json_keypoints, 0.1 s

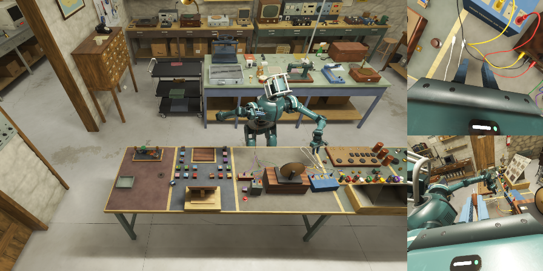R 310 -250 1347, 18 97 -18, 98 -18 -1, 11. L 555 225 983, 31 3 -95, 11 -99 0, 31. Base. Camera 1552 -1057 2500, -69 16 -71, 25 97 -2
{"right": {"points": [288.8, -366.2, 1369.4, 294.7, -247.3, 1347.5, 325.7, -253.1, 1347.2]}, "left": {"points": [518.1, 220.9, 1096.7, 557.9, 199.3, 982.6, 552.5, 250.2, 982.6]}, "base": [0.0, 0.0, 0.000]}

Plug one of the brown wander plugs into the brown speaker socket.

{"right": {"points": [287.1, -374.7, 1425.6, 298.2, -255.6, 1411.6, 318.3, -259.2, 1411.5]}, "left": {"points": [518.0, 221.1, 1096.5, 557.8, 199.5, 982.5, 552.4, 250.3, 982.4]}, "base": [0.1, 0.0, 0.000]}
